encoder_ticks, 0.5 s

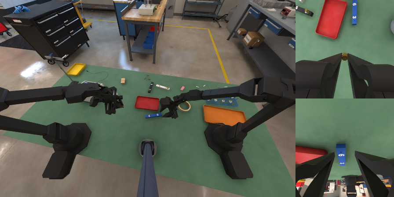R joints 54 9 127 56 31 -94, 219 -99 883, -12 57 -82, -98 -21 0, 41. L joints 63 -12 121 0 51 158, 215 159 996, 15 -31 -94, -99 -10 -13, 11. Head 0 55. Camera -88 0 1508, 57 0 -82, 0 -100 0
2666,2152,3490,2685,2402,981,41,2769,1906,3428,2051,2627,3847,11,2048,2674

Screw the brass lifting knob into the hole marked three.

2586,2180,3588,3149,2498,484,41,2769,1906,3428,2051,2627,3847,6,2048,2674
